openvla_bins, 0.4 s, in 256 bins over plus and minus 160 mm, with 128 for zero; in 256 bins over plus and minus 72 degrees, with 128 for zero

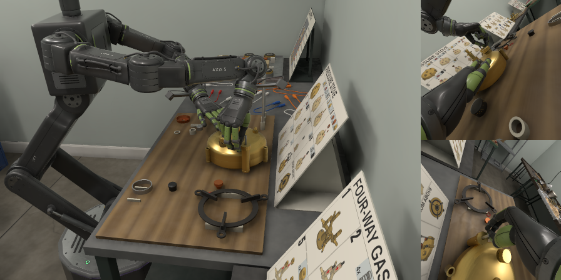R 79 16 1023, 6 89 45, -60 39 -70, 0, tips 15 48 120, 24 58 125, 6 56 124, -10 41 60, -21 40 54. L 5 -18 1264, 24 97 11, -39 -1 92, 29, tips 55 -104 74, 27 -143 96, 4 -153 103, -18 -145 97, -40 -123 85. Base. Camera 601, -5 -88 -46

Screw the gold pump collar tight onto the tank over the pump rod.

127 128 127 127 123 126 61 129 120 129 128 128 128 128 128 128 128 128 129 128 128 129 129 124 124 125 129 126 27 128 128 128 128 129 131 129 130 128 128 128 128 128 128 128 128 128 128
